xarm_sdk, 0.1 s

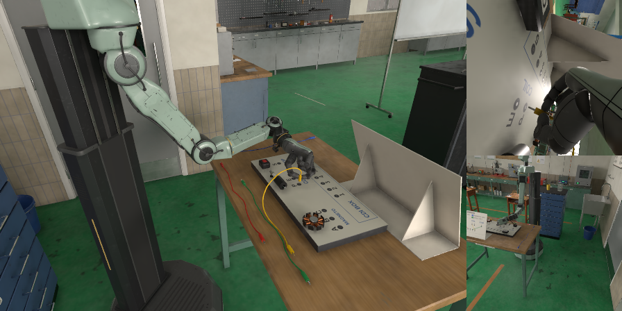R 562 307 67, 21 -82 -53, 97 24 0, 0, tips 23 43 129, 26 66 131, 8 54 76, -14 52 67. Base. Camera 758 -650 700, -40 78 -48, 90 43 -5
arm.set_servo_cartesian([561.8, 307.5, 66.8, 179.8, 57.9, 103.9])
arm.set_gripper_position(0)
arm.move_thumb(23.5, 42.6, 128.6)
arm.move_index(25.8, 66.4, 130.8)
arm.move_middle(8.0, 54.4, 75.6)
arm.move_ring(-13.6, 52.2, 67.3)
base.move(0.0, 0.0, 0.0)

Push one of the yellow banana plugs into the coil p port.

arm.set_servo_cartesian([561.3, 302.3, 60.7, 179.8, 57.9, 103.9])
arm.set_gripper_position(1)
arm.move_thumb(24.3, 49.9, 125.3)
arm.move_index(26.8, 58.4, 125.8)
arm.move_middle(8.0, 54.3, 75.8)
arm.move_ring(-13.6, 52.2, 67.4)
base.move(-0.2, 0.0, 0.0)
